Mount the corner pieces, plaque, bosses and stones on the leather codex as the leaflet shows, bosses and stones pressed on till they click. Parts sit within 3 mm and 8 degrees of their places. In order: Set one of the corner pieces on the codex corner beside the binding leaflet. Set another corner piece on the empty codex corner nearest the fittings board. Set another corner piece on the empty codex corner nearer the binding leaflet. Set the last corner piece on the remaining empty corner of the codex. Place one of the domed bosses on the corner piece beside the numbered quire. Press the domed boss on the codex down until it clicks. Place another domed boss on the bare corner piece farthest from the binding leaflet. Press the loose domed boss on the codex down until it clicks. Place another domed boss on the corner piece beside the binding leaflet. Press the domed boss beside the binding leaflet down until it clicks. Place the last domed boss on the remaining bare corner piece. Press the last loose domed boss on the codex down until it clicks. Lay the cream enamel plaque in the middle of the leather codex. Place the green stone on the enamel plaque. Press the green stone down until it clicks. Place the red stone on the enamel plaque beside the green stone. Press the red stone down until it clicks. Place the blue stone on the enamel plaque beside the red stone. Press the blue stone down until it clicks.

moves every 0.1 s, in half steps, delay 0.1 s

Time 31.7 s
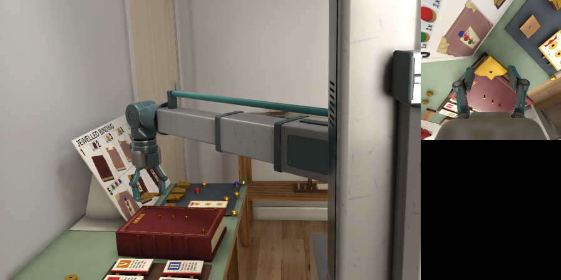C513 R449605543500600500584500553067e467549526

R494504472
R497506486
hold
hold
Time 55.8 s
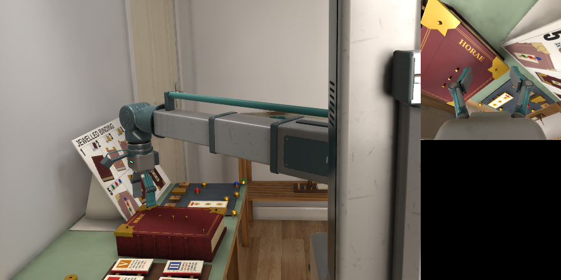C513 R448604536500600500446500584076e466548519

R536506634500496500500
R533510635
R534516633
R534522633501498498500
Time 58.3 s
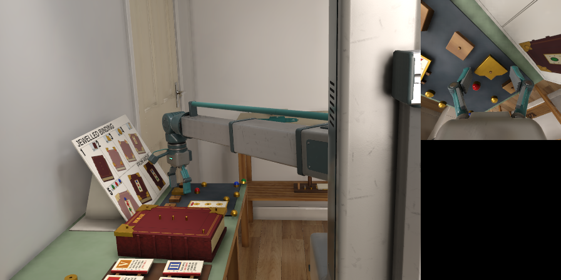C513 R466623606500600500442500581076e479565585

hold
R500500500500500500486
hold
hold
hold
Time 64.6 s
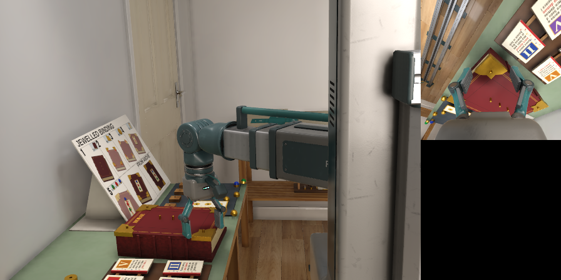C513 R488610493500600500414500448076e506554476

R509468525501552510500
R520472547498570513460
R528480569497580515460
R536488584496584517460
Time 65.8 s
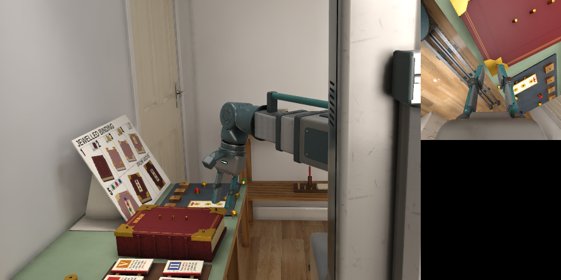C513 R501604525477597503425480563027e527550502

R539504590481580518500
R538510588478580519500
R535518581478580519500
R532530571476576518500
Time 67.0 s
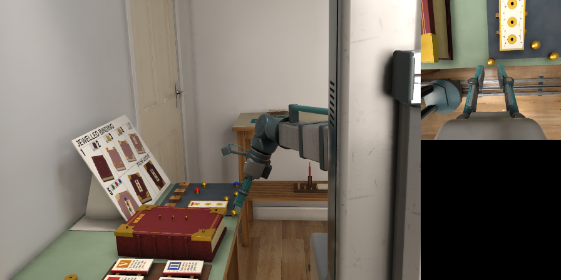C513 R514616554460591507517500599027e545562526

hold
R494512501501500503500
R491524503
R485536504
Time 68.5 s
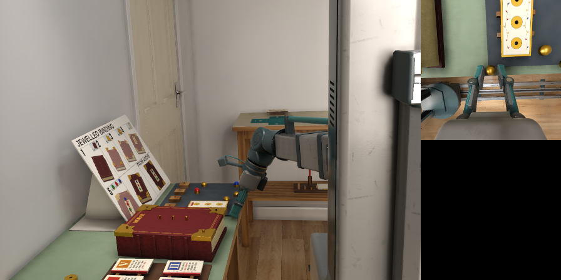C513 R510624555458590507517500599027e543570527

hold
R500500500500500500494
hold
hold
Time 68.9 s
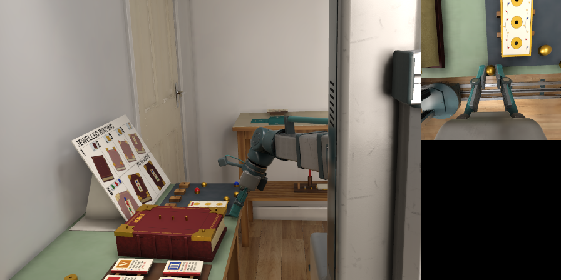C513 R510624555458590507517500599019e543570527

R500480500499500497500
R499458494499500494490
R491430475498500489500
R481414449497498483500
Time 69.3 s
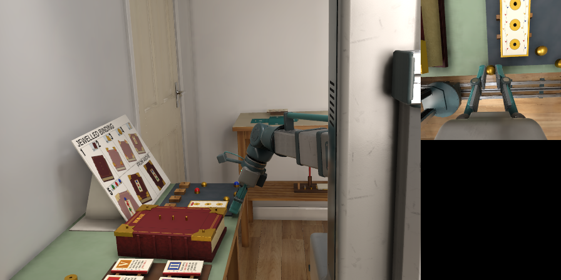C513 R510620554459591507517500599019e542567527

R471412421497500479500
R464424399496500478500
R459448384496500478500
R455468376496500478500
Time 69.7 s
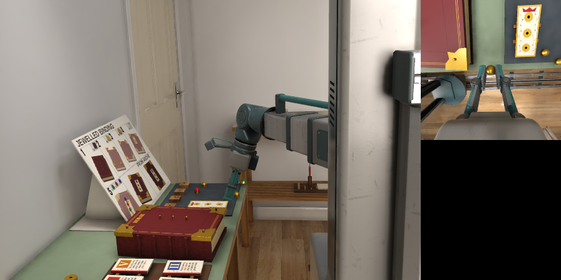C513 R505606541470595505517500599019e534554518

R453484373497500476500
R452494370497500476500
R453498368494500477500
R454500371494500477500
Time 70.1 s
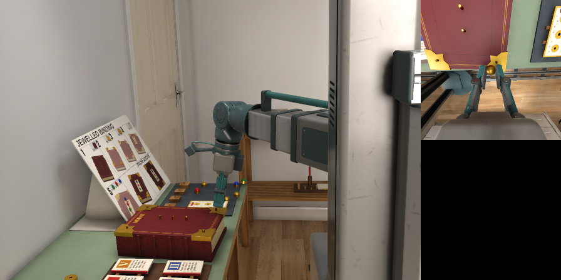C513 R497603520484599504517499599019e522549500

R456500378494500479500
R460502390497500483500
R469504412497498486500
R477508437498500489500
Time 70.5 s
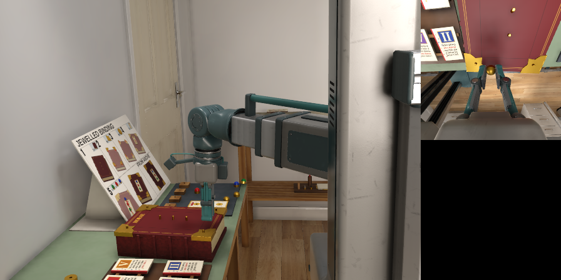C513 R490604499496600501517499599019e511548483

R487510465
R494510484498500496500
hold
R498502499
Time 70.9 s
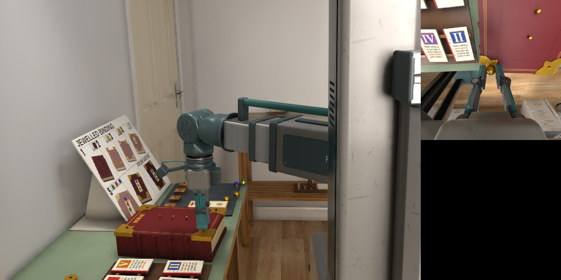C513 R488605493500600500517500599019e506549476

hold
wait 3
R500502500
R500504500
R500508500
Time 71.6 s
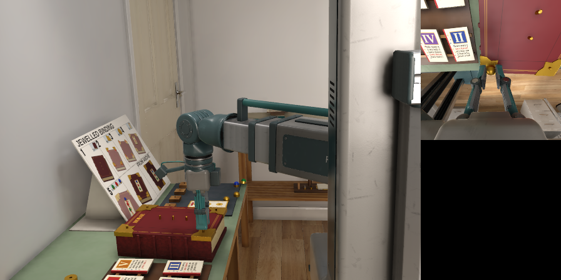C513 R488605493500600500516500599019e506550476

R500512500
R500512500
R500512500
hold
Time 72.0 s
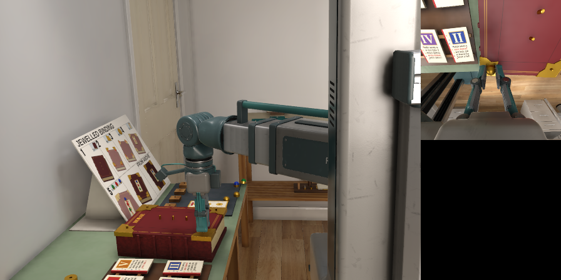C513 R488607493500600500516500599019e506551476

hold
hold
hold
R500500500500500500510
R500500500500500500509
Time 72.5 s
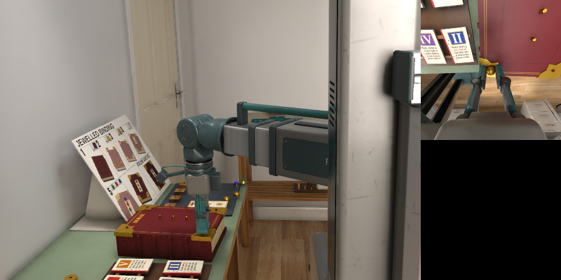C513 R488608493500600500516500599019e506552476

hold
hold
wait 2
R500494500
R500484500
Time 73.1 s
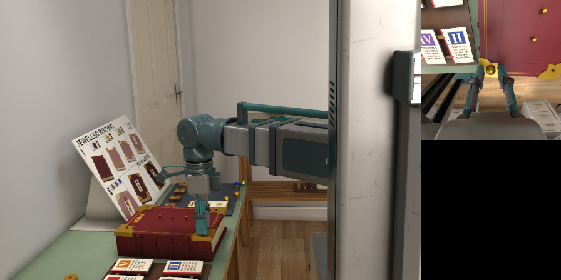C513 R488608493500600500516500599028e506552476

R500478500500500500472
R500480500
R500486500
hold
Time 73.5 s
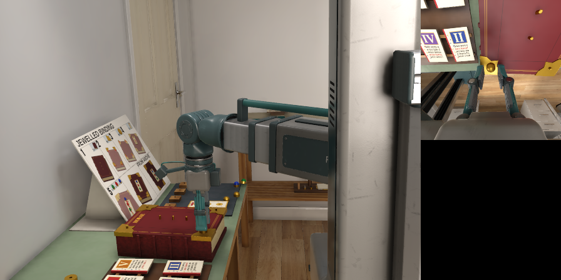C513 R488605493500600500516500599027e506549476

R500500500
R500508500
R500516500
R500518500
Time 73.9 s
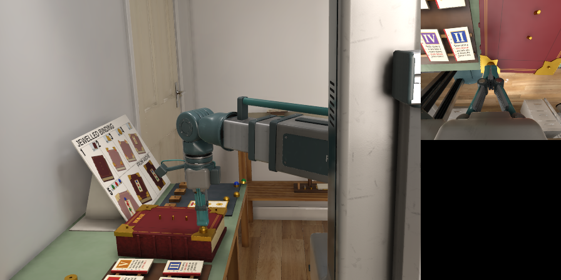C513 R488605493500600500516500599000e506549476

R500518500
R500524500
R500524500
R500524500
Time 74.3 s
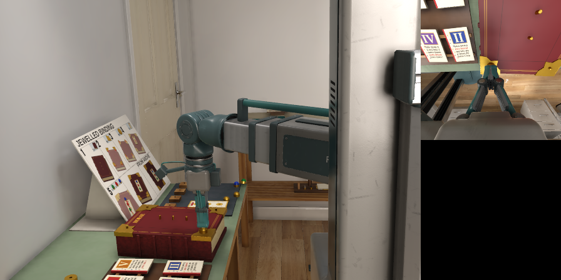C513 R488605493500600500516500599000e506550476

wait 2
R499504502
R502486508
R510472540
R521462576500500500528
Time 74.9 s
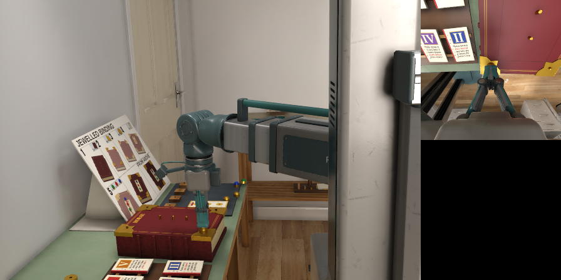C513 R488605493500600500516500599000e506550477

R528472610
R531490626
R533504632
R536508634
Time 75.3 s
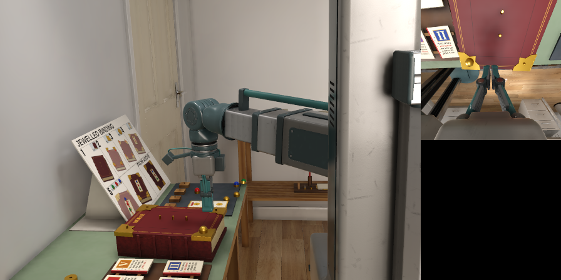C513 R492601509500600500516500599006e508546490

R535510636
R535510636
R533512635
R534516633
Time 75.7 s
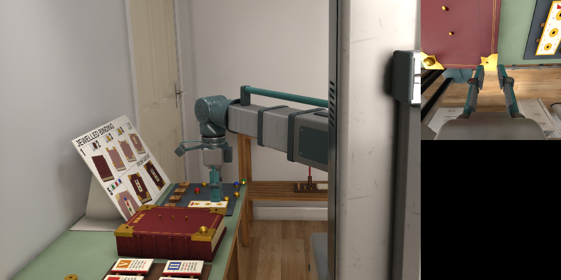C513 R497602531500600500516500599028e512547511

R534520633
R535522631
R533524632
R533526632
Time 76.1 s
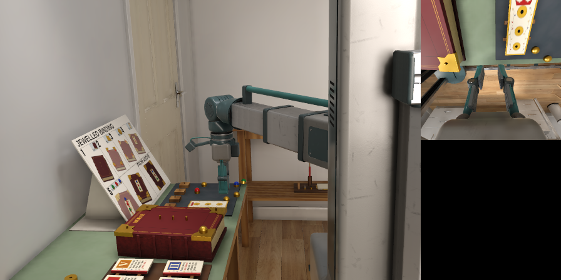C513 R503605554500600500516500599028e515549532

R533526632
R534526630
R532526622
R528528610
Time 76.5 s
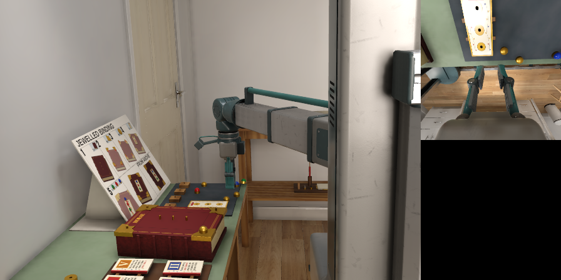C513 R509609576500600500516500599028e519553553

R521530581
R513530552
R507526526
R505516511
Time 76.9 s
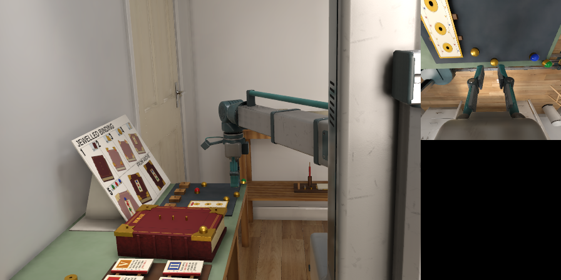C513 R512614591500600500516500599028e522557568

R501508503
hold
hold
hold
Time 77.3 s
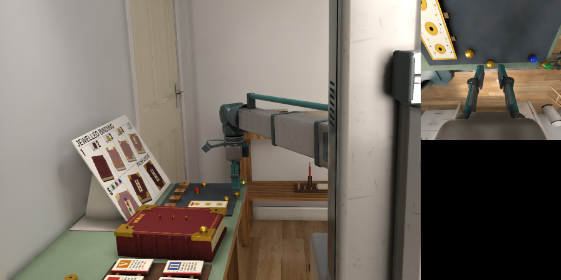C513 R513616593500600500516500599028e522559569

hold
R500512500
R500522500
R500534500
R500536500
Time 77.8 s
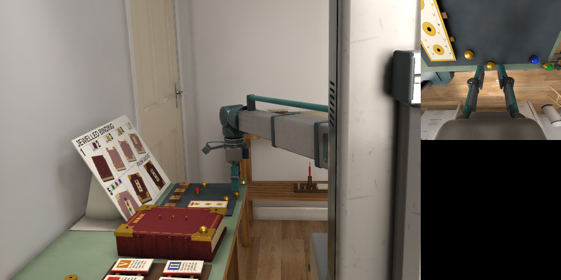C513 R513618593500600500516500599028e522560569

R500530500
R500520500
R500510500
hold
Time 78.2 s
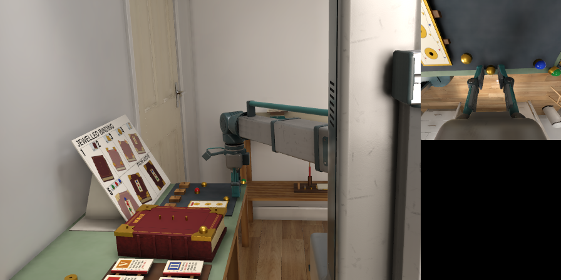C513 R513623593500600500516500599028e522565569

hold
hold
R500500500500500500487
hold
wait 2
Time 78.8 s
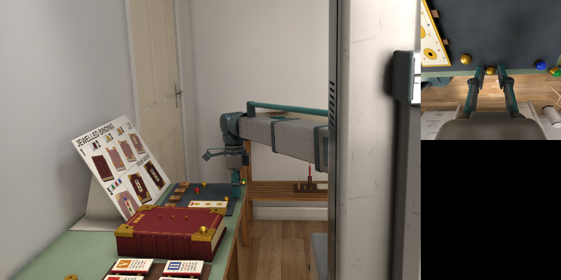C513 R513623593500600500516500599028e522565569

hold
hold
hold
R500500500500500500494
hold
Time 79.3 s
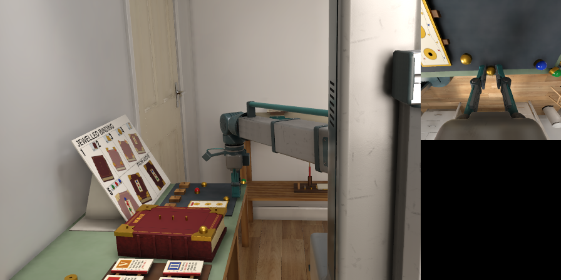C513 R513623593500600500516500599019e522565569

hold
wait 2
R498480499
R498460492500500500490
R491440463
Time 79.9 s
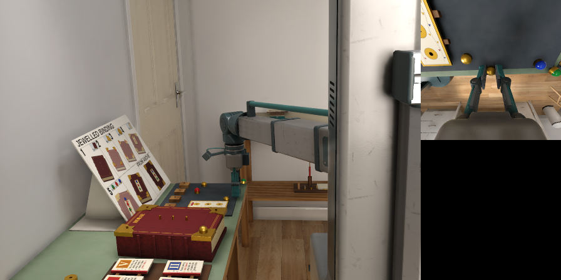C513 R513622593500600500516500599019e522565569

R483434428
R473442396
R468454378
R466464370
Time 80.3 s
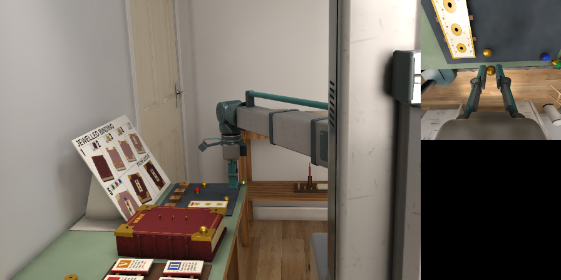C513 R510612581500600500516500599019e520556560

R466468367
R466468367
R464468366
R466472367
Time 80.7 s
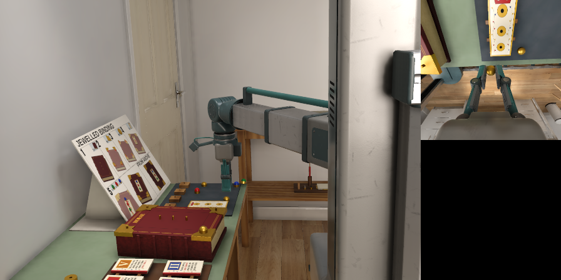C513 R504606558500600501516499599019e516551539

R465478369
R467486375
R470494386
R478506411
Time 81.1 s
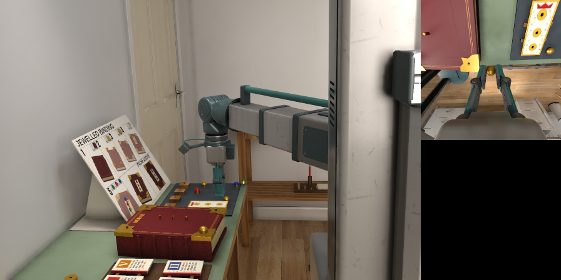C513 R498603537500600501516499599019e512547518

R485514440
R492516468
R497514486
hold
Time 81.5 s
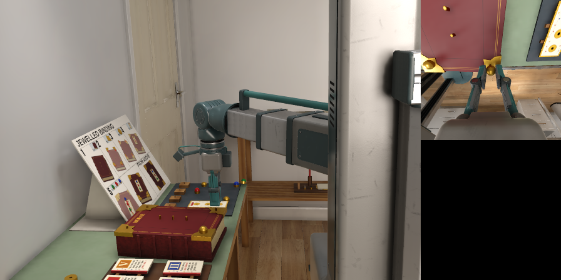C513 R496605526500600500516500599019e511549507

hold
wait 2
R499502502
R499504502
R500506500
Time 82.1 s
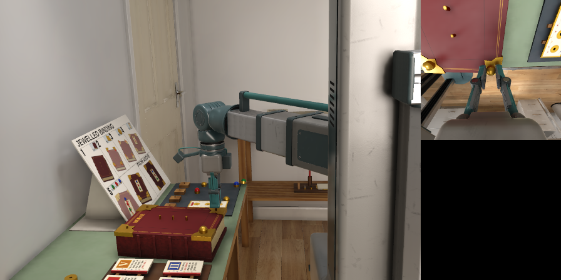C513 R496605526500600500516500599019e511549506

R500510500
R500512500
R500512500
R500510500
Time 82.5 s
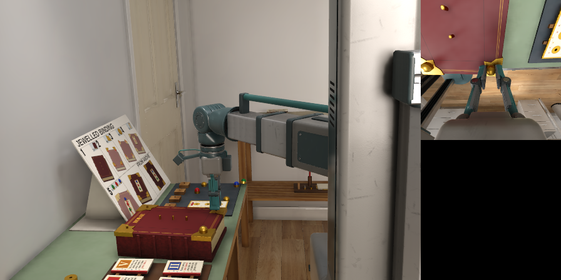C513 R496607526500600500516500599019e510551506

hold
hold
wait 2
R500500500500500500510
R500500500500500500509
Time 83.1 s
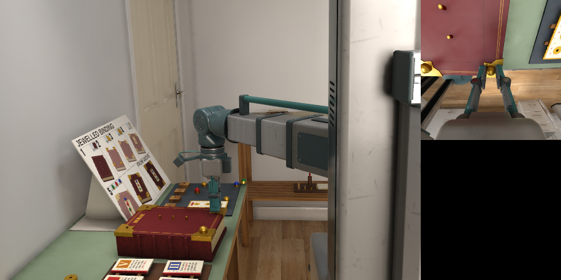C513 R496608526500600500516500599019e510552506

hold
hold
hold
hold
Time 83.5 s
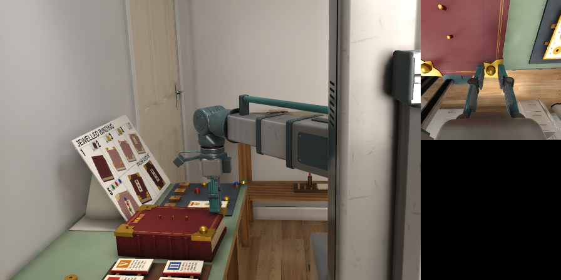C513 R496608526500600500516500599028e510552506

R500494500
R500482500
R500476500500500500472
R500478500
R502486501
